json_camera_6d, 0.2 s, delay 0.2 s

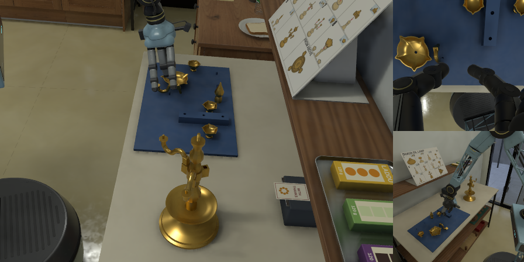R -92 -210 1390, 18 75 64, -5 66 -75, 31, tips 0 -28 176, 30 125 156, 0 26 178, -30 124 158. Camera 906, 8 -76 -65
{"arm": {"position": [-0.092, -0.210, 1.390], "rotation": [0.982, -0.102, -0.158, -0.052, 0.659, -0.750], "gripper": 0.031, "thumb": [0.000, -0.028, 0.176], "index": [0.030, 0.125, 0.156], "middle": [0.000, 0.026, 0.178], "ring": [-0.030, 0.124, 0.158]}}

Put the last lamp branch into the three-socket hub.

{"arm": {"position": [-0.100, -0.228, 1.450], "rotation": [0.976, -0.178, -0.123, 0.023, 0.651, -0.759], "gripper": 0.031, "thumb": [0.000, -0.028, 0.176], "index": [0.030, 0.124, 0.156], "middle": [0.000, 0.027, 0.178], "ring": [-0.030, 0.125, 0.157]}}
